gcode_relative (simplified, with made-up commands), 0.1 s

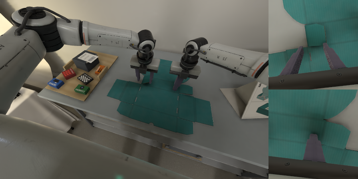R 576 -98 15, 0 0 -100, -2 -100 0, 0. L 554 85 52, 22 -2 -98, -2 -100 2, 60. Base. Head 17 52. Camera 141 22 488, 59 18 -79, 29 -96 0

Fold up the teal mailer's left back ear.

T1 G91 G1 X0.3 Y-11.3 Z9.3 A0.5 B0.0 C0.0 S0.0
T2 G91 G1 X-7.6 Y-11.3 Z-5.3 A0.3 B-3.6 C-0.1 S90.0
